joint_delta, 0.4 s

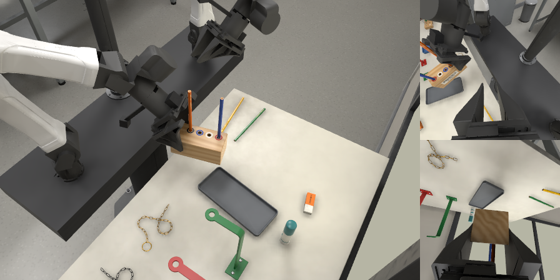R joints 52 -21 137 23 116 25, 287 -101 168, 70 20 -68, -29 96 -2, 60. L joints 24 -8 110 79 47 89, 213 72 280, -28 -62 -74, -91 42 0, 28. Camera 636 -504 829, -34 52 -78, 83 56 1

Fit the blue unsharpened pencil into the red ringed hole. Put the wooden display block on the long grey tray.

R451677411443563587490
